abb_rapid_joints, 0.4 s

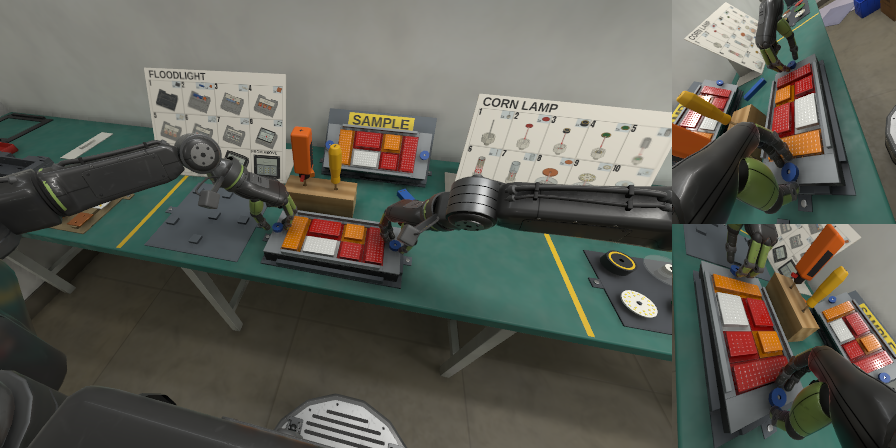R joints 100 35 -111 111 65 -43 45, 471 -39 59, 0 -1 -100, 72 69 -1, 27, tips 14 26 124, 24 67 125, 6 68 125, -10 41 59, -22 40 54. L joints 83 65 -89 102 106 -54 -35, 465 240 61, -1 1 -100, -43 90 1, 26, tips 15 -26 124, 24 -68 125, 6 -66 125, -10 -42 56, -22 -42 51. Torso joints 350. Base. Head 12 48. Camera 99 18 513, 65 14 -75, 21 -98 0
T_ROB_R: MoveAbsJ [99.8,34.8,-111.4,110.9,65.2,-43.0,45.2], vmax, fine, tool0;
T_ROB_R: g_MoveTo 26.7;
T_ROB_R: Set_thumb [14.2,25.7,123.6];
T_ROB_R: Set_index [23.6,67.2,125.3];
T_ROB_R: Set_middle [5.8,67.6,125.1];
T_ROB_R: Set_ring [-9.6,41.3,59.3];
T_ROB_R: Set_little [-21.5,40.1,54.1];
T_ROB_L: MoveAbsJ [83.1,65.2,-89.4,102.2,106.2,-53.8,-35.0], vmax, fine, tool0;
T_ROB_L: g_MoveTo 26.2;
T_ROB_L: Set_thumb [15.2,-25.9,124.4];
T_ROB_L: Set_index [24.0,-67.9,125.2];
T_ROB_L: Set_middle [6.4,-66.4,125.3];
T_ROB_L: Set_ring [-10.4,-42.4,56.2];
T_ROB_L: Set_little [-21.9,-41.5,51.3];
Set_torso [350.2];
Set_base [0.0,0.0,0.0];
Set_head [12.1,48.1];

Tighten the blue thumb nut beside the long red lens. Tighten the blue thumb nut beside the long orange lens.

T_ROB_R: MoveAbsJ [98.4,35.0,-110.2,100.2,102.5,-37.6,-13.9], vmax, fine, tool0;
T_ROB_R: g_MoveTo 27.3;
T_ROB_R: Set_thumb [15.2,25.7,124.6];
T_ROB_R: Set_index [23.5,67.8,124.7];
T_ROB_R: Set_middle [5.8,67.8,125.1];
T_ROB_R: Set_ring [-9.5,40.4,64.9];
T_ROB_R: Set_little [-21.7,39.8,57.8];
T_ROB_L: MoveAbsJ [84.9,68.9,-92.7,114.5,77.7,-48.1,13.1], vmax, fine, tool0;
T_ROB_L: g_MoveTo 26.5;
T_ROB_L: Set_thumb [16.0,-26.2,124.3];
T_ROB_L: Set_index [24.1,-68.2,125.9];
T_ROB_L: Set_middle [6.5,-66.6,124.6];
T_ROB_L: Set_ring [-10.6,-42.7,55.8];
T_ROB_L: Set_little [-21.2,-40.6,52.0];
Set_torso [349.2];
Set_base [0.1,-0.1,0.0];
